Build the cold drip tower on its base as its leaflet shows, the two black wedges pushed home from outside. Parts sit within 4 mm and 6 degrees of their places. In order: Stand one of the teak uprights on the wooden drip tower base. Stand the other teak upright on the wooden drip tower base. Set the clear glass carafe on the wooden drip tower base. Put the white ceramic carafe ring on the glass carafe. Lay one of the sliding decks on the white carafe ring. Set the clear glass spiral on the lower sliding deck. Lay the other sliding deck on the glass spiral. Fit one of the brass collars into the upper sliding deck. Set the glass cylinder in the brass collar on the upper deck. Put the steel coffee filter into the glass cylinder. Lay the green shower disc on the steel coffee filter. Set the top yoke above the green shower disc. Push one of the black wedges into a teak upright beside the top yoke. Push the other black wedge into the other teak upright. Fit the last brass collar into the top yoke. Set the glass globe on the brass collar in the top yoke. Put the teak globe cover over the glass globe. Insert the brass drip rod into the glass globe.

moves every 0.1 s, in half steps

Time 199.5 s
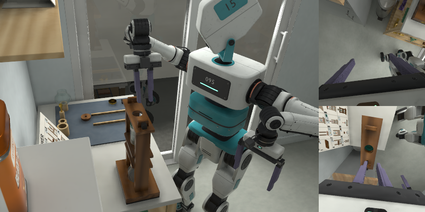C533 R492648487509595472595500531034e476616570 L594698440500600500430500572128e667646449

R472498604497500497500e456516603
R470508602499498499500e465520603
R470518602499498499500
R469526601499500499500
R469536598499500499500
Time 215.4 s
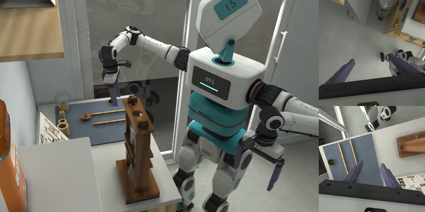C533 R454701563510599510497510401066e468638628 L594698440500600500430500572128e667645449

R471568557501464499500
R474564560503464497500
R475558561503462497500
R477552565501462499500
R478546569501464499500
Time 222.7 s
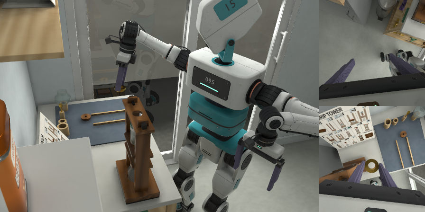C533 R462664536481598491509511599051e468623613 L594698440500600500430500572128e667646449

R534434423497468503500
R536444417500468503500
R539456411501468501500
R544472408504466501500e523468411
R547484408506468503500e529472408
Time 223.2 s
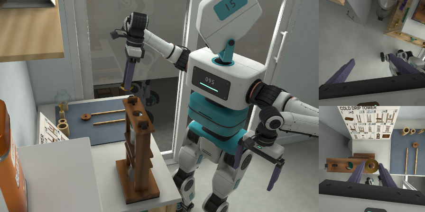C533 R472651516483598487481510598051e473613590 L594698440500600500430500572128e667646449

R549498409509470502500e531482405
R546514412509472502500e532494408
R537532426509476502500e527506422
R529542440506482503500e518514441
R516544464503490500500e507516466
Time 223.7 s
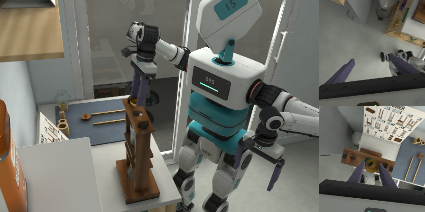C533 R484656491484598492455500589051e480612567 L594698440500600500430500572128e667645449

R506538481e498514487
R501522493500498500500
hold
hold
hold
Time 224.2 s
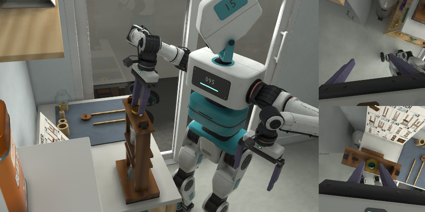C533 R485661489484598492453499588051e480614565 L594698440500600500430500572128e667645449

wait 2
R497502500
R494506500
R496510502
R499512501
R500512500
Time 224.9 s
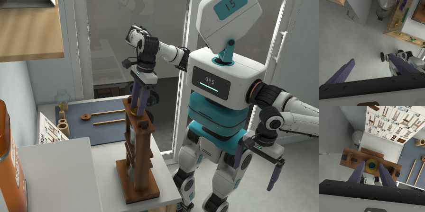C533 R484663489484598492453499588051e479615565 L594698440500600500430500572128e667646449

R500512500
hold
hold
hold
R500500500500500500515
hold
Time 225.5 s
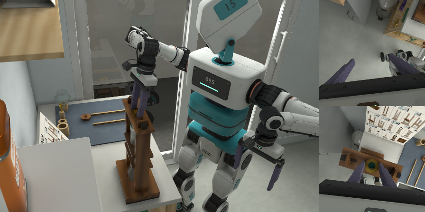C533 R484665489484598492453499588051e479616565 L594698440500600500430500572128e667646449

hold
hold
hold
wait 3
R501478501500500500507
R499456504
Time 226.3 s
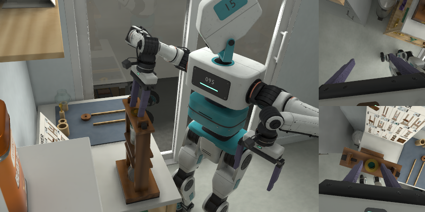C533 R484663489484598492453499588066e479615565 L594698440500600500430500572128e667646449

R484452512
R463460523499500501500
R438474536497502503500e484494542
R422488546496504504500e476500554
R414502549497504506500e471510557
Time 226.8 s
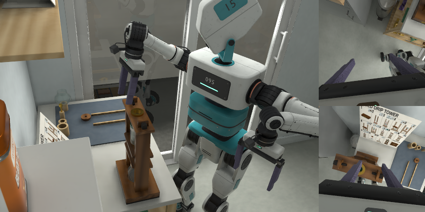C533 R472654497482598491454500589073e477613573 L594698440500600500430500572128e667646449

R409510550496504507500e469516558
R407514553496504507500e471520563
R408516558496506507500e474522562
R411520560496506507500e478522564
R417524563496506510500
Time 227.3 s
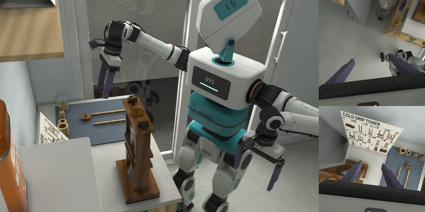C533 R445659514475596487459501591073e469619591 L594698440500600500430500572128e667646449

R422526567496508510500
R423528571498510509500
R426532574498510509500
R429534576499510510500e497528567
R434536577499510510500e500528567
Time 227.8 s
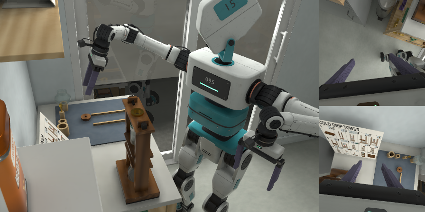C533 R424667534465593488467500594073e466628609 L594698440500600500430500572128e667646449

R437536580499510510500e502532566
R440538583499512510500
R442540583499512510500
R445540582499512510500
R447542584499514510500
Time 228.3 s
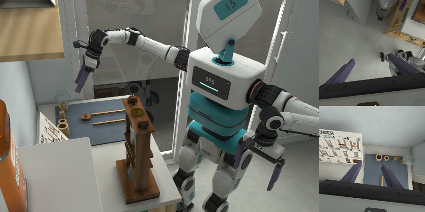C533 R408678557456589491478499597073e468638627 L594698440500600500430500572128e667645449

R448542585499514510500
R448542585499512510500
R447542587499512510500
R447542587499512510500
R448542585499512510500
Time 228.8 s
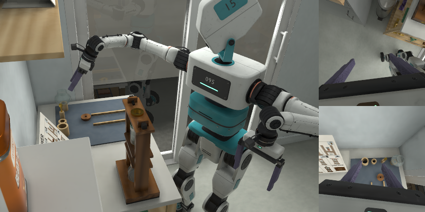C533 R393690580447585496489498599073e473648641 L594698440500600500430500572128e667645449

R448542585499514510500
R450542586499514510500
R450542586499512510500
R447542587499512510500
R448542585499512510500
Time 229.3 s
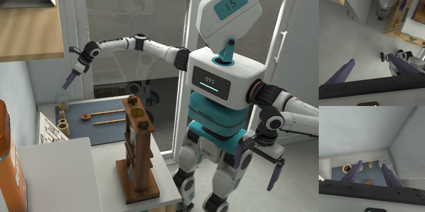C533 R379702604440580502502499600073e479653648 L594698440500600500430500572128e667645449

R448540585499512510500
R448542585499512510500
R455546578499512510500
R461548565500510508500
R475546540500506506500
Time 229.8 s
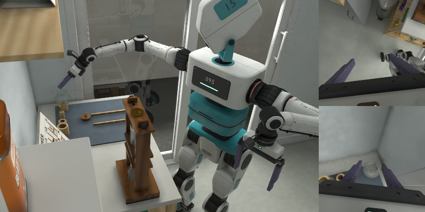C533 R367715625434575508512500599073e480655650 L594698440500600500430500572128e667645449

R490540515
R497522503
hold
hold
R497514500
